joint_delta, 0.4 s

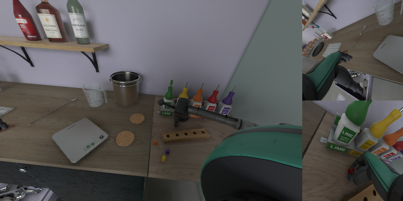R joints -24 71 18 124 32 -89 93, 385 -465 16, 0 0 -100, 43 -90 0, 8, tips 15 30 124, 15 63 125, 6 43 74, -10 40 66, -22 39 60. L joints 47 21 -15 104 22 -102 19, 572 207 153, 0 0 -100, -100 0 0, 96, tips 15 12 123, 21 -106 124, 4 -106 125, -13 -107 122, -28 -104 102. Torso joints 261. Base. Head -36 29. Camera 122 -53 473, 66 -51 -56, -58 -81 6

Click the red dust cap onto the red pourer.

R500500500501500500500493t500503500i501494500m499500500r500500500l500500500 B500500500
